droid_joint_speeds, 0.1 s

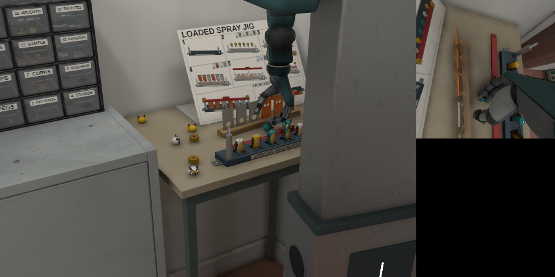R joints 8 81 99 0 110, 457 -26 51, 28 53 -80, -37 -71 -60, 29, tips 15 23 125, 23 71 125, 6 63 122. Torso joints 942. Base. Camera -693 450 551, 88 -23 -42, -26 -96 -2

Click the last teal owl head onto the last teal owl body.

[-0.10, 0.01, -0.02, 0.01, 0.10, 0.65, 0.000, 0.000, 0.000, 0.000, 0.000, 0.000, 0.003, 0.014, 0.002, -0.001, 0.000, 0.000, 0.00]
